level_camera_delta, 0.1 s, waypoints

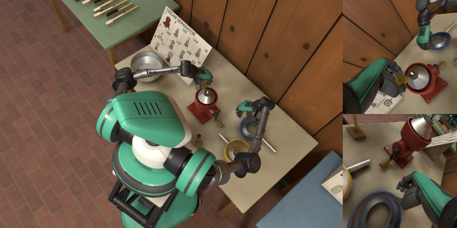R 427 1430 705, 13 98 -11, -80 17 57, 21, tips 15 29 124, 21 65 126, 4 65 125, -13 66 122, -28 68 109. L 182 1255 809, 2 100 3, -91 3 -41, 30, tips 15 -25 124, 21 -70 125, 4 -71 125, -12 -66 121, -28 -67 110. Base. Camera 1502, 1 89 45, 100 -1 0

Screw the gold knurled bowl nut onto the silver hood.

R500500500500500500501t500500500i500500500m500500500r500500500l500500500 L526506478501501500486t501484496i499510498m500505499l500499500 B500500500
